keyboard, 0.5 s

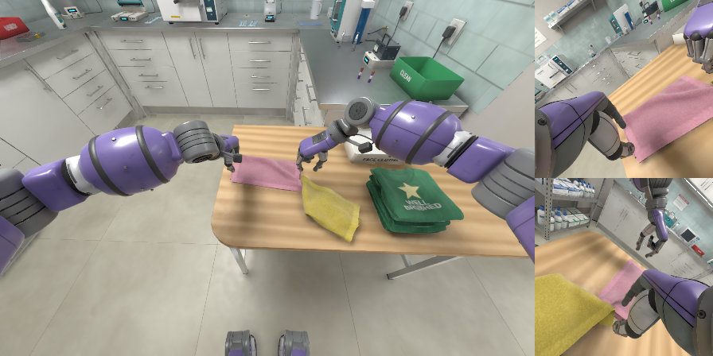R 136 441 391, 4 100 5, -100 4 5, 18, tips 15 24 125, 15 70 126, 6 44 75, -10 40 66. L -107 422 394, 2 100 8, -17 9 -98, 17, tips 15 -25 124, 15 -69 125, 6 -43 74, -10 -40 66. Base. Head 0 52. Camera 1309, 0 78 62, 100 0 0

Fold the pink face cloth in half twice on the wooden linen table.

R> a1 f3 s17 k2 q1 j1 z6
